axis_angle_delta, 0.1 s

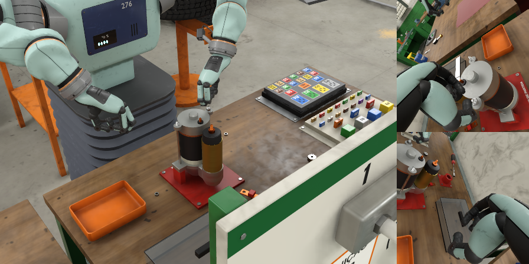R 447 -217 252, 0 1 -100, 76 65 0, 8, tips 15 25 91, 15 54 92, 6 36 62. L 422 44 201, 1 -1 -100, -44 90 -1, 5, tips 15 -27 91, 15 -52 92, 6 -37 62. Base. Camera 1133 -520 795, -64 48 -60, 62 79 -3

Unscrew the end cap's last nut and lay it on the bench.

right position: 0.0 -0.2 0.0; gripper: 0.8; thumb: 0.0 0.0 0.0; index: 0.0 0.0 0.0; middle: 0.0 0.0 0.0
left position: -0.2 -0.1 -0.6; rotation: 0.02 0.03 -1.00 17.5; gripper: 0.5; thumb: 0.0 0.0 0.0; index: 0.0 0.0 0.0; middle: 0.0 0.0 -0.1
base: 0.0 0.0 0.0
